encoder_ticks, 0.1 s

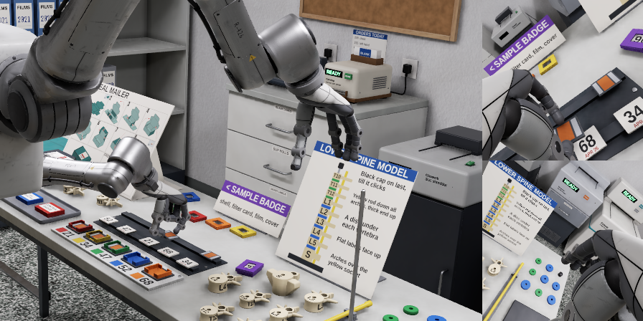R joints 5 139 -23 138 71 -19 68, 487 -427 400, 0 0 -100, 100 0 0, 104, tips 9 -10 133, 25 112 135, 7 113 135, -11 113 131. L joints 28 33 -59 114 7 -84 71, 556 112 54, -2 0 -100, -100 -2 2, 13, tips 16 -30 122, 18 -71 124, 7 -47 72, -11 -44 63. Torso joints 812. Base. Camera -470 -1332 782, 62 73 -29, 77 -64 5
2101,3629,1790,3616,2857,1830,2820,104,9,-10,133,25,112,135,7,113,135,-11,113,131,2362,2424,1378,3346,2122,1091,2860,13,16,-30,122,18,-71,124,7,-47,72,-11,-44,63,812,0,0,2048

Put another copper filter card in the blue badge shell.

2100,3630,1791,3615,2858,1830,2820,104,9,-10,133,25,112,135,7,113,135,-11,113,131,2320,2431,1357,3418,2090,1039,2882,0,17,-39,120,20,-62,120,7,-47,70,-11,-45,61,811,0,0,2048
